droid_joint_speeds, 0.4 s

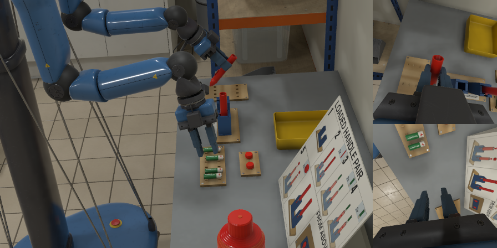R joints 9 -2 108 -12 -91 84, 465 -323 165, 22 -24 -95, 97 -6 24, 28. L joints -10 -8 103 -9 -56 13, 527 163 150, 66 1 -76, 1 -100 -1, 20. Torso joints 785. Base. Camera 509 -1600 1075, -6 84 -54, 100 2 -8

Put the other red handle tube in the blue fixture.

[-0.31, -0.26, 0.00, -0.09, 0.50, -0.58, 0.70, -0.61, -0.25, -0.06, -1.54, 0.79, 1.62, 1.00, 0.000, 0.000, 0.000, 0.000]
